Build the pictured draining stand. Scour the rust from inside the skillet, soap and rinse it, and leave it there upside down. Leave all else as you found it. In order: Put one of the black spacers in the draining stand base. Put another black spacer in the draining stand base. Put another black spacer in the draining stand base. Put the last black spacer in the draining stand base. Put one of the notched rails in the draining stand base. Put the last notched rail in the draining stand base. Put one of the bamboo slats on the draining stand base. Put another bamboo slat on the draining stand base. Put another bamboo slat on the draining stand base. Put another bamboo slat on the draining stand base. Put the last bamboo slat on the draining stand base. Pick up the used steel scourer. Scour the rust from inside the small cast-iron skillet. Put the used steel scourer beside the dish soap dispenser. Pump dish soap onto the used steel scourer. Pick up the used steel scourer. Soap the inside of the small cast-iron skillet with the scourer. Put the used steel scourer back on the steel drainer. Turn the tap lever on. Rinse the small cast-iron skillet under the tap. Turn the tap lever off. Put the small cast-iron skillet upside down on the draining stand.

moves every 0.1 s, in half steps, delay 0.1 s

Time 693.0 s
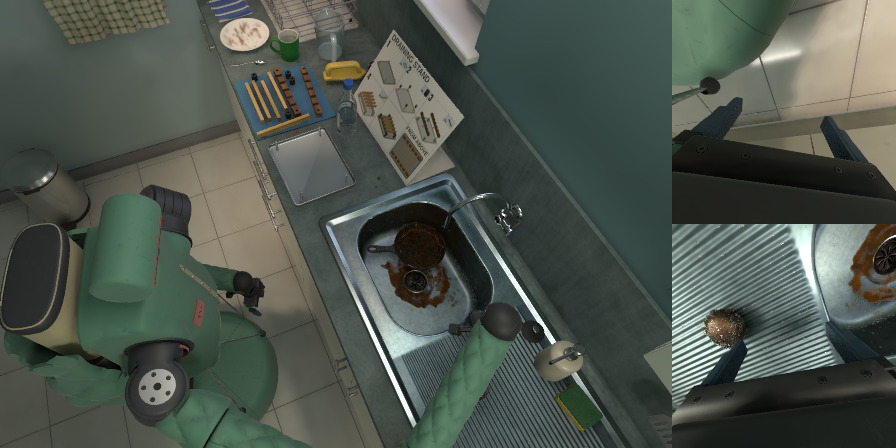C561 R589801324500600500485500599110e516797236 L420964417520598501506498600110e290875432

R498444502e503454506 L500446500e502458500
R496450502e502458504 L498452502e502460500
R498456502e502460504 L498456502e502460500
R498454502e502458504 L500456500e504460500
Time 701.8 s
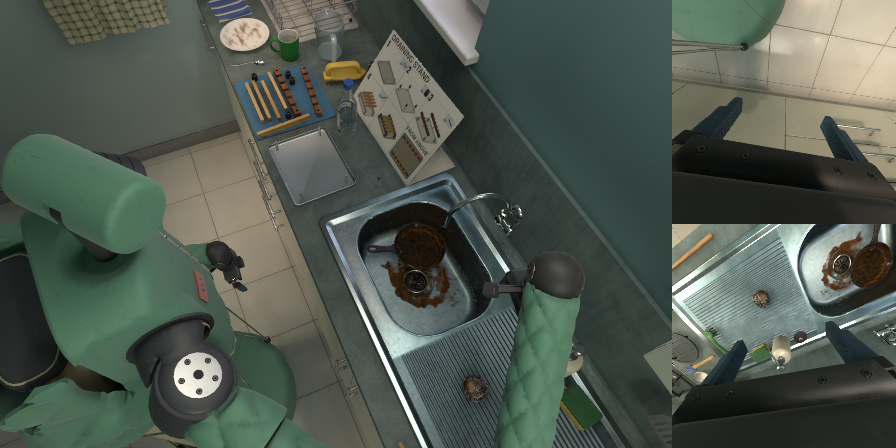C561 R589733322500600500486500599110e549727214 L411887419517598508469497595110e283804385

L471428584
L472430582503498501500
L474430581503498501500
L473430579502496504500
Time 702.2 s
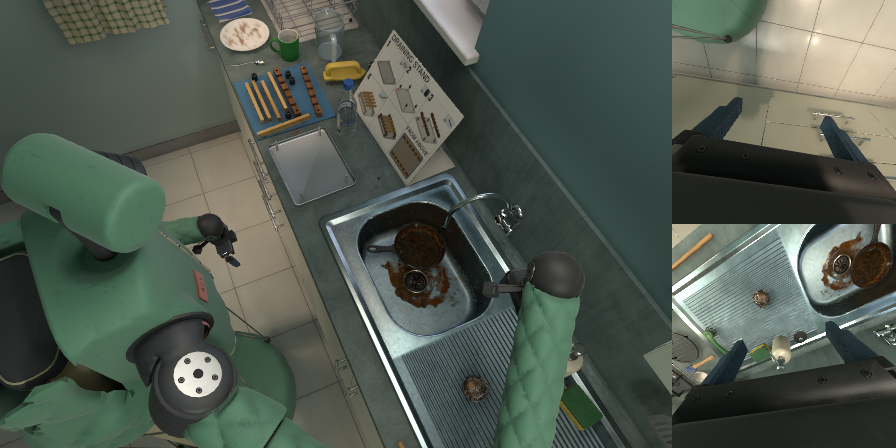C561 R589733322500600500486500599110e549727214 L406872436516598510467495594110e277798397

L474430581
L473430583502498504500
L475430582504498503500e491480552
L476428584504496503500
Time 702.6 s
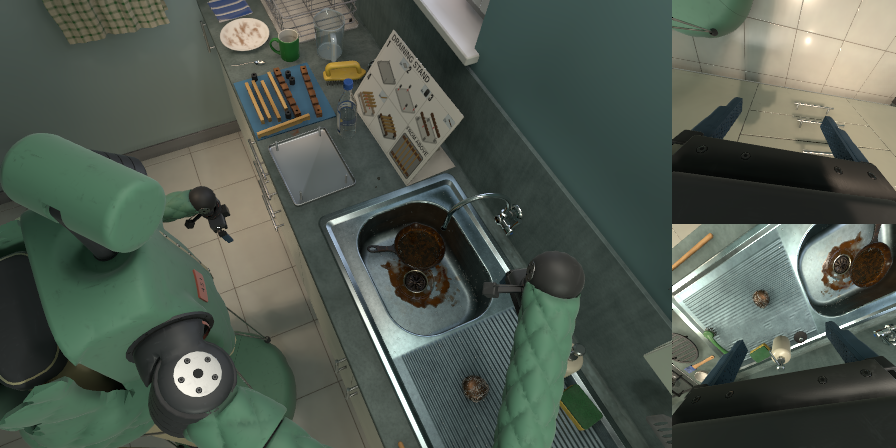C561 R589733322500600500486500599110e549727214 L401857454513598512466494594110e274793408

L476428584
L479430582501496502500
L484430582502496504500
L486430586
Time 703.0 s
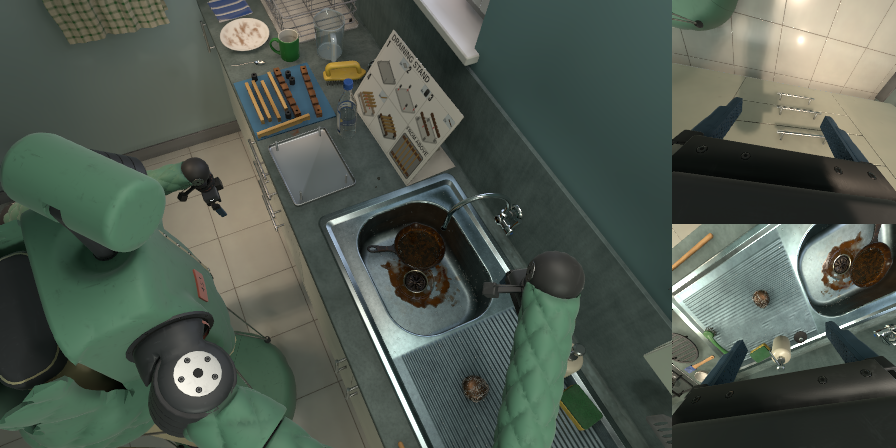C561 R589733322500600500486500599110e549727214 L396842471511599513463492593110e273788420

L487430585504500503500
L492430585504504503500
L495428583503508501500
L498430584503510501500
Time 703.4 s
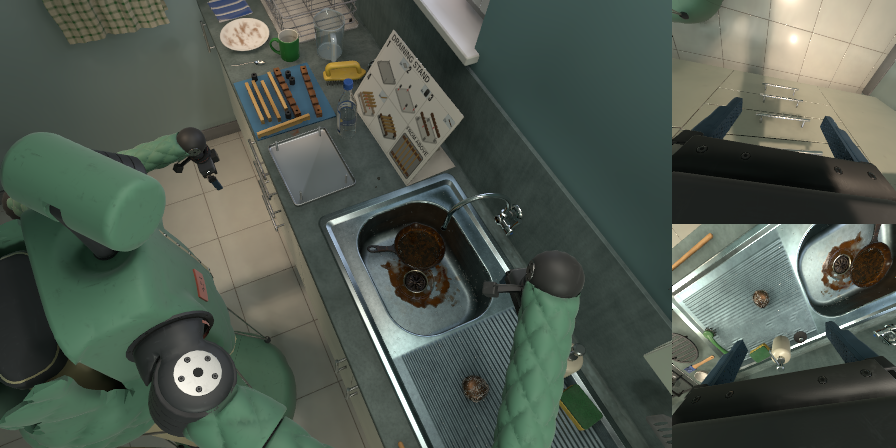C561 R589733322500600500486500599110e549727214 L395827489510598515465490593110e274783434

L500428588503510501500
L504430583503510501500
L510430585503512501500
L518432583504512500500
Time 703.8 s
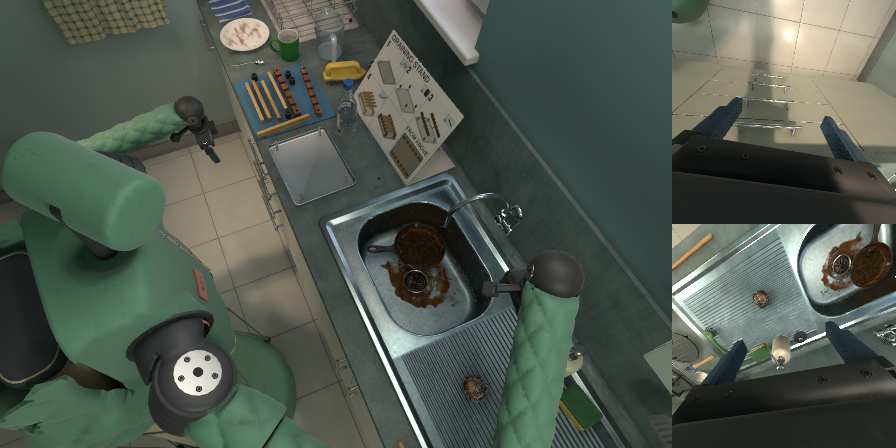C561 R589733322500600500486500599110e549727214 L395812507510598515472488595110e277777449

L524434587505512502500
L530442586504512503500
L539446590503514501496
L548456585503514501500
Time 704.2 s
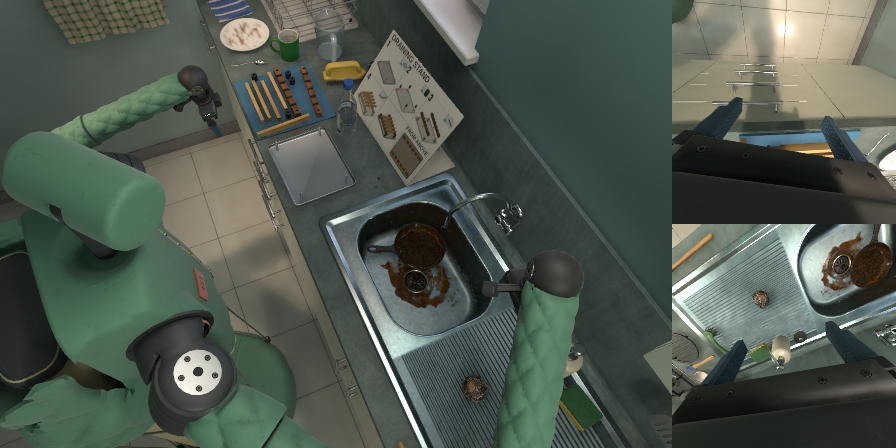C561 R589733322500600500486500599110e549727214 L401800526511598516481486597110e284769466

L557462585501514502481
R498498496 L564472582497514504500
L570484575494516505487
L576492569495518507500
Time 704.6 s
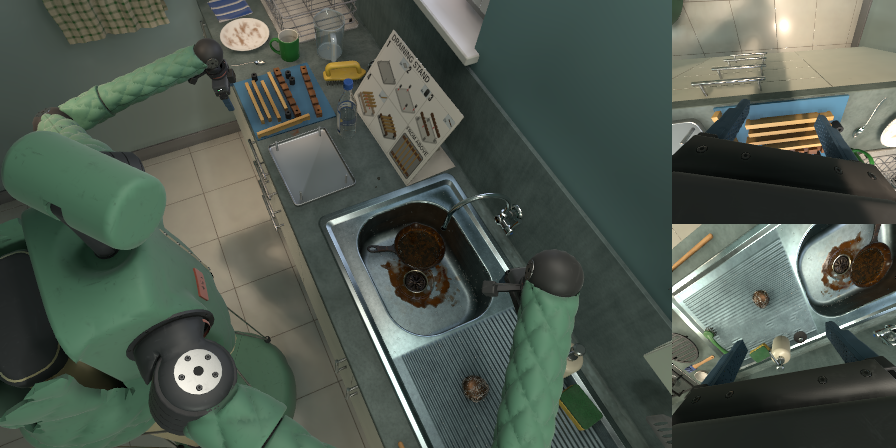C561 R589733322500600500486500599110e549727213 L414794544510599514492487599081e297757487

L576498565496516506487
L557500545497512504500
L532500524498506501500
L520502512498504501500e531450534
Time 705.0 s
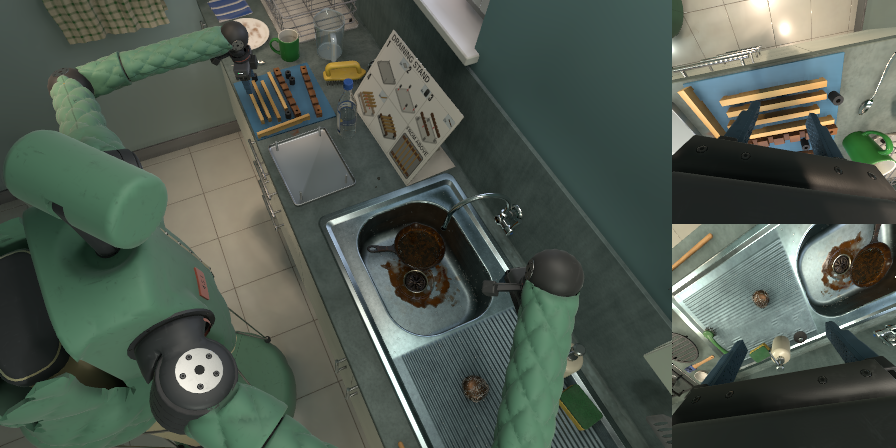C561 R589733323500600500486500599110e548727213 L428794557507599509503491600065e308741501

L521502510498504501500e533444535
L522502511498504501500e534428536
L519500515498504501500e533444530
L517500516498504501488
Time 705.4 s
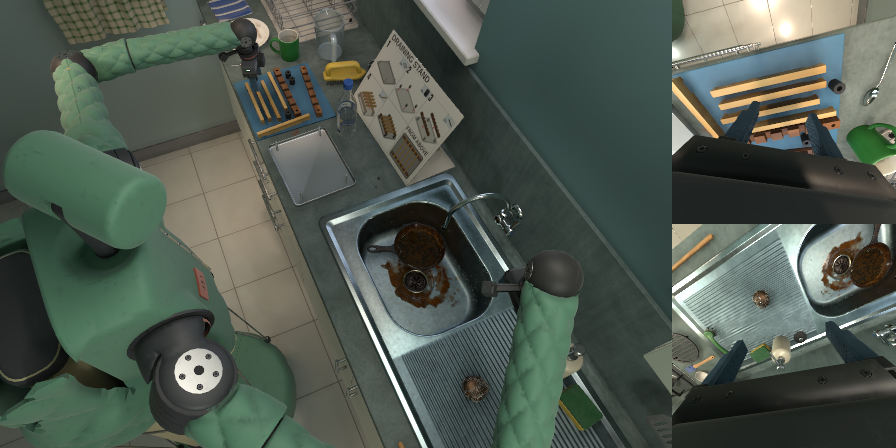C561 R589733322500600500486500599110e548727213 L433795560506600508506492600065e314728508

L521502514498504501500e536544509
L526502516498506501500e546588501
L530504519498506501500e557610498
L534504519498506501500e568610497
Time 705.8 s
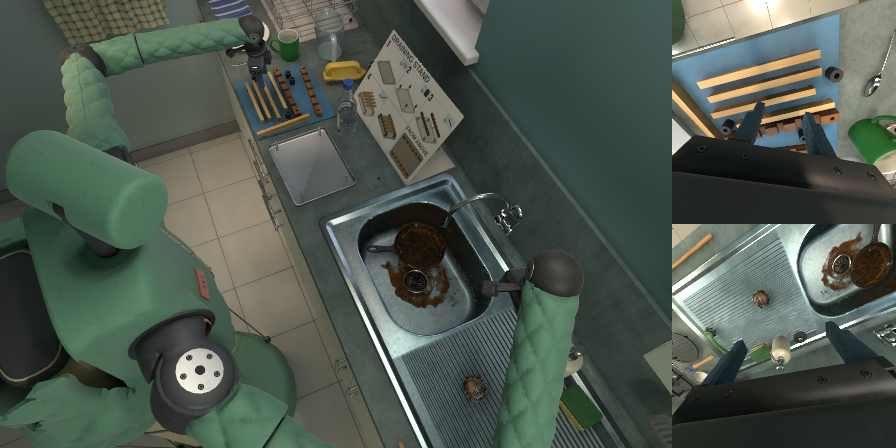C561 R589733322500600500486500599110e548727213 L438796564505600505510494599053e321739509

L535504520499506503487e572596497
L542506526497506504500e589594498
L554510535497508504500e606580505
L566514541496512505492e617560510
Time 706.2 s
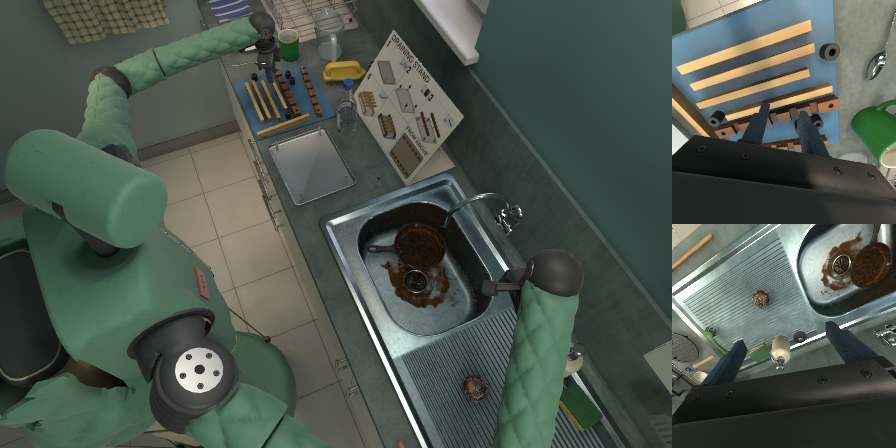C561 R589733322500600500486500599110e548727213 L447798570503600503514497599040e337757508

L564510541497512504500e615538513
L559508537497510504500
L533502521
hold
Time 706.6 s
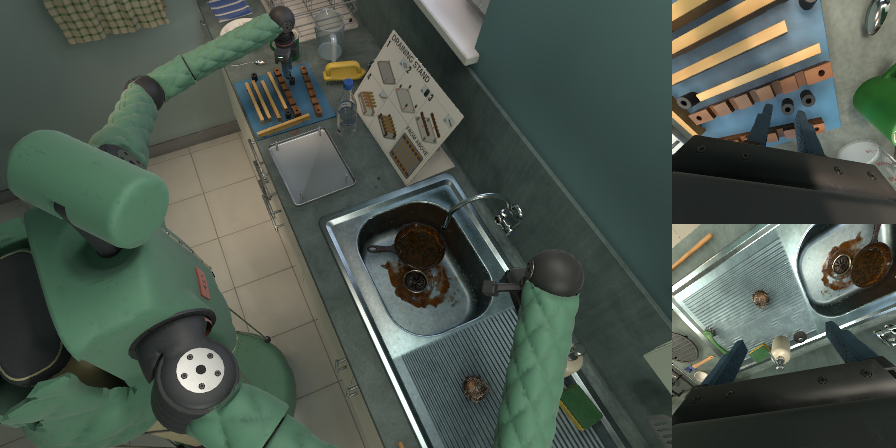C561 R589733323500600500486500599110e548727213 L460801579500600499522501597032e355762511

L495496498
hold
hold
hold
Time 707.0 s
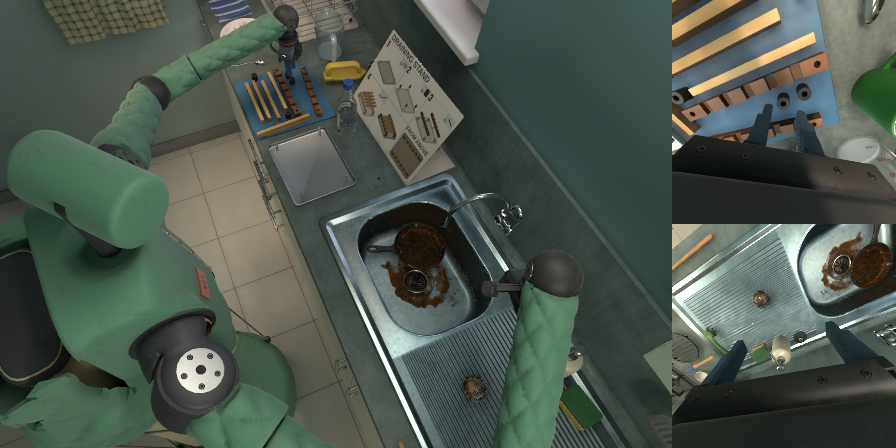C561 R588733322500600500486500599110e548727213 L460801579500600500522500597032e354762511

L499496498
hold
L495494496
hold
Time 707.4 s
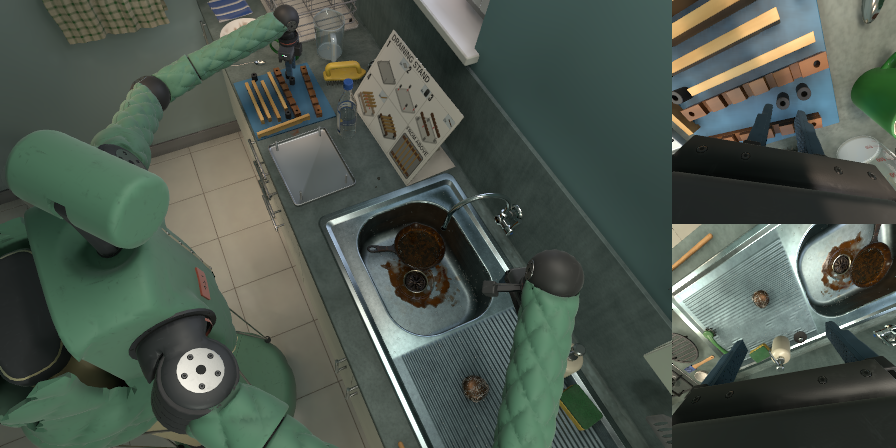C561 R589733322500600500486500599110e548727213 L460801579500600500522500597032e354762511

hold
hold
hold
hold
hold
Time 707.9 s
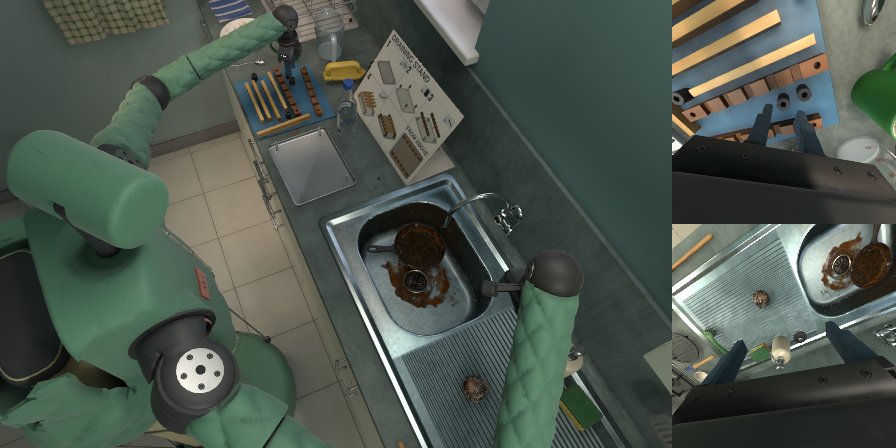C561 R589733322500600500486500599110e548727213 L460801579500600500522500598032e354762511

hold
hold
L498514496
L500532496500502500500
L500538496
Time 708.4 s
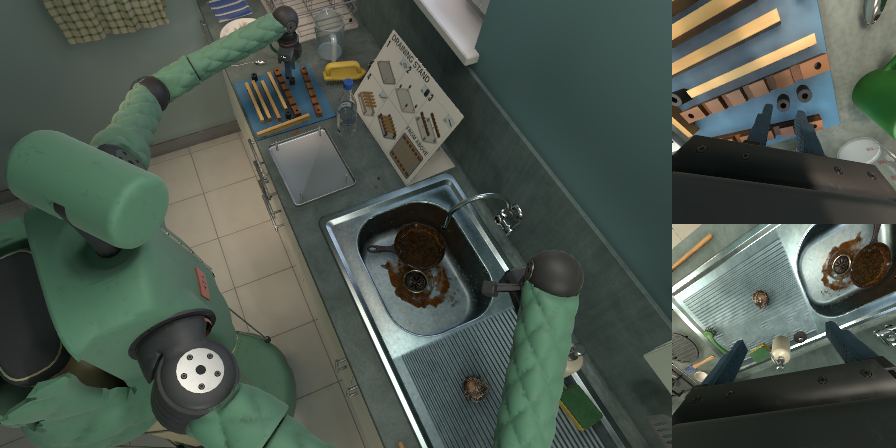C561 R589733322500600500486500599110e548727213 L460805579500600500523500597032e354763510

L501532497
L499526498
L498522496
L498510496
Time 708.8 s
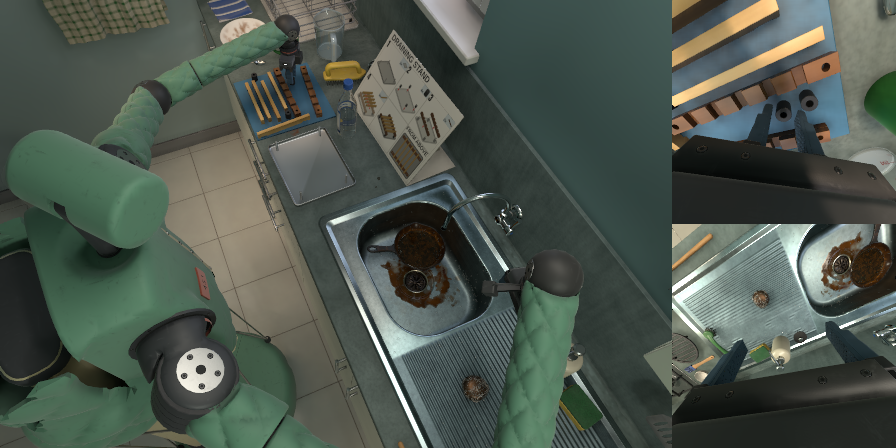C561 R589733322500600500486500599110e548727213 L460812579500600500523500597032e354765509

hold
hold
L499496498501500502468
hold
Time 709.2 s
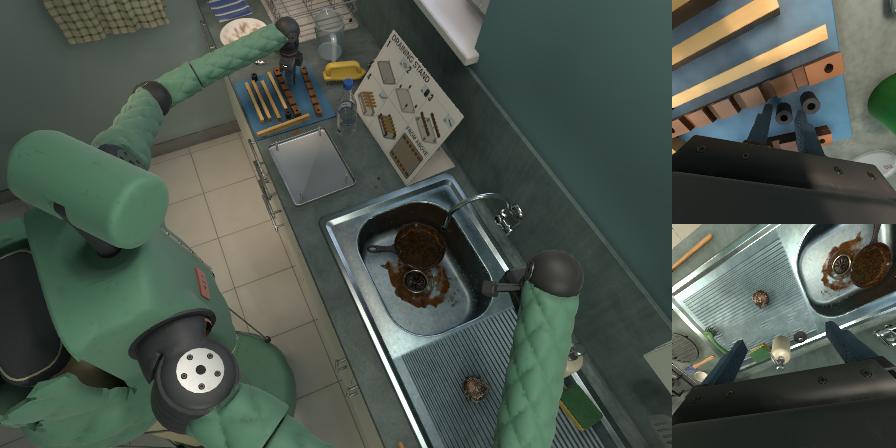C561 R589733322500600500486500599110e548727213 L460812579500600500523500597026e355766509

hold
L496496497
hold
hold
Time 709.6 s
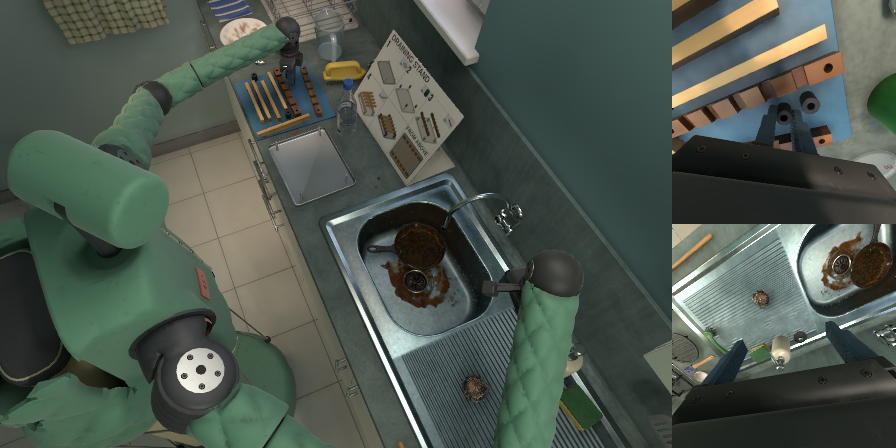C561 R589733322500600500486500599110e548727213 L460812579500600500523500597020e355765509

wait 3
L500494496
hold
L498494496
hold
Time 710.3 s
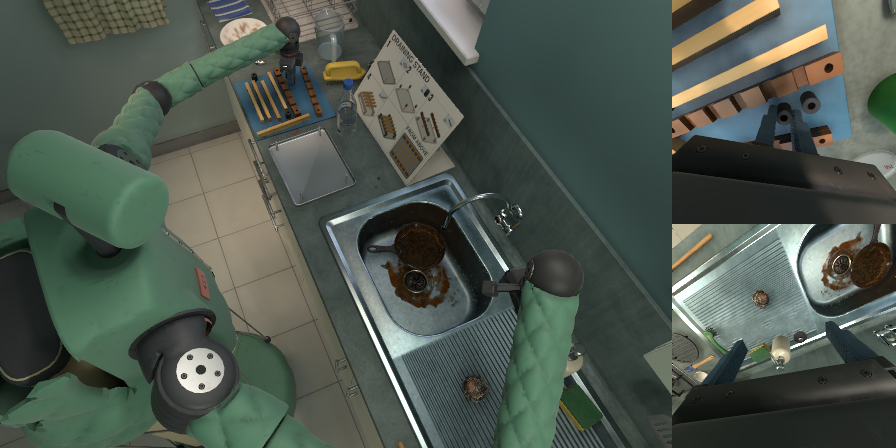C561 R589733322500600500486500599110e548727213 L460812579499600500523500597020e355765509

hold
L498472496
L500450491
L502432474
L504436451
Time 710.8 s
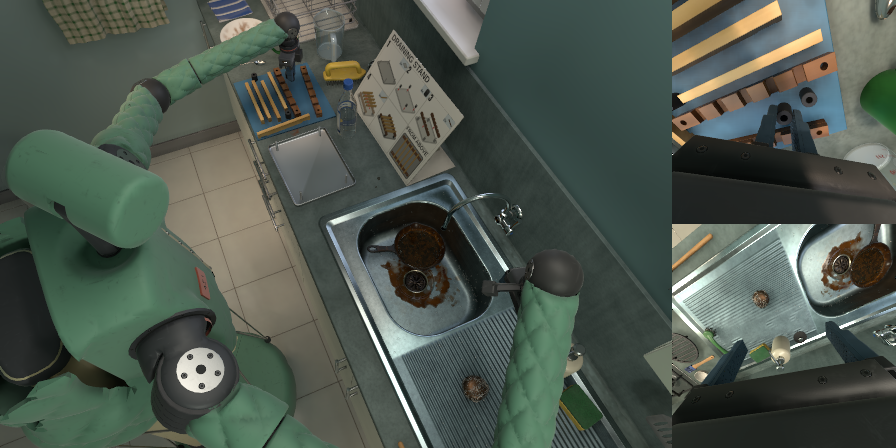C561 R589733322500600500486500599110e548727213 L461804577500600500523500597020e353763510

L506452423
L509474403
L511488393
L512496391
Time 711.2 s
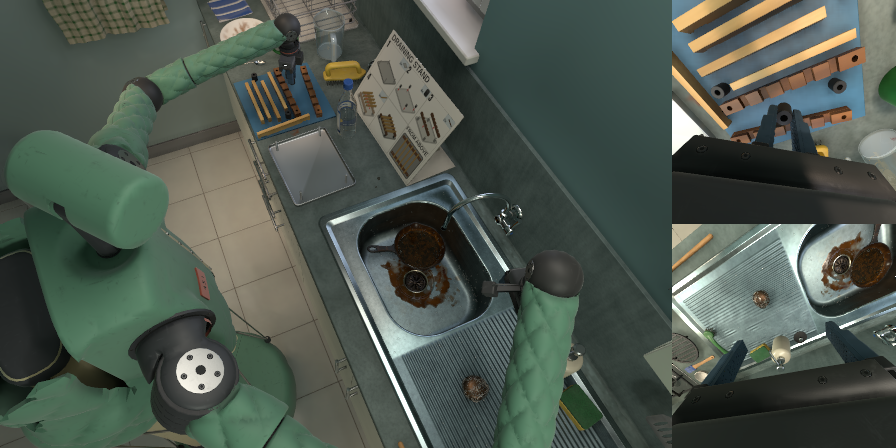C561 R589733322500600500486500599110e548727213 L463797558500600501523499597020e348763509

L510498392e487492500
L512498391e488486504
L510496392
L511500389
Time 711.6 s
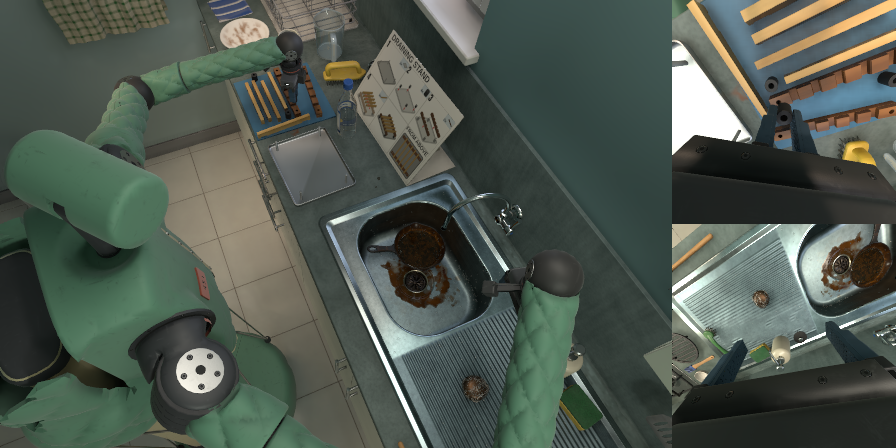C561 R589733322500600500486500599110e548727213 L465797536499600501523499597020e343761509

L512496391
L513496393e511500503
L512498391e514496506
L510496392
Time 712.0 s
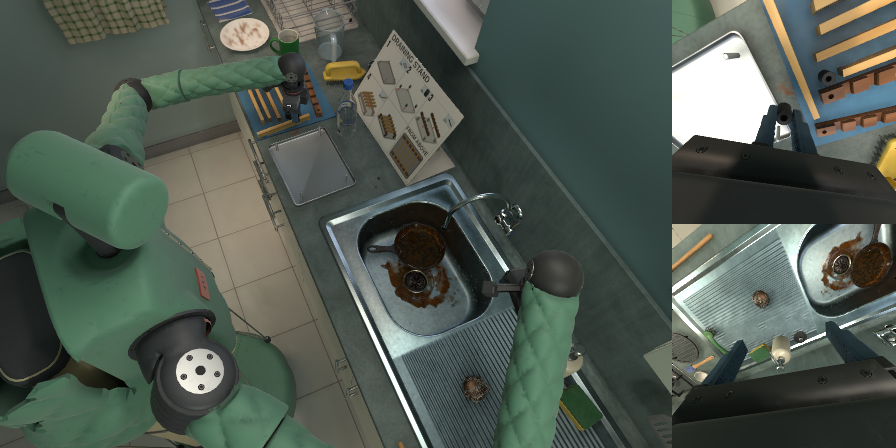C561 R589733322500600500486500599110e548727213 L468797513499600501523499597020e343761509

L512498391e527518500
L511496389e531508504
L511496393e536520500
L511498393e542522499
